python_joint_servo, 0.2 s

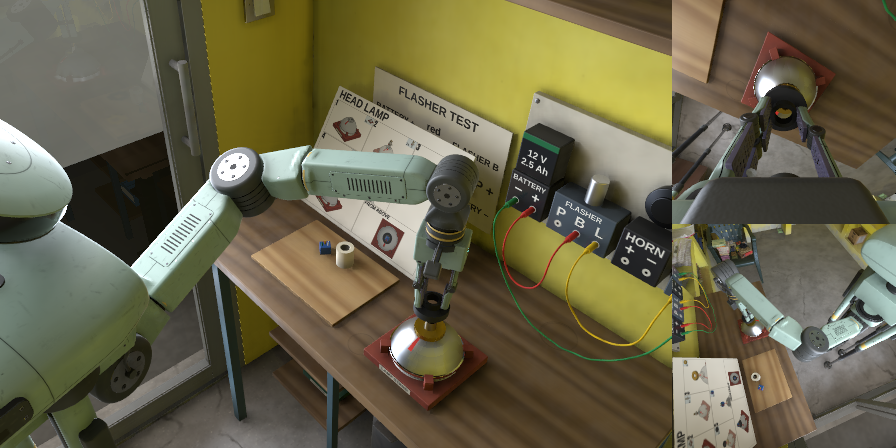R joints -2 113 83 78 69 101 88, 654 -360 172, 0 1 -100, 22 -98 -1, 32. Torso joints 575. Base. Camera -96 -630 965, 65 42 -63, 55 -84 1
arm.servo_j([-0.041, 1.973, 1.451, 1.370, 1.199, 1.763, 1.535])
arm.gripper.move(0.032)
torso.move(0.575)
base.move(0.000, 0.000, 0.000)

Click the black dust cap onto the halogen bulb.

arm.servo_j([-0.035, 1.965, 1.457, 1.377, 1.203, 1.750, 1.515])
arm.gripper.move(0.000)
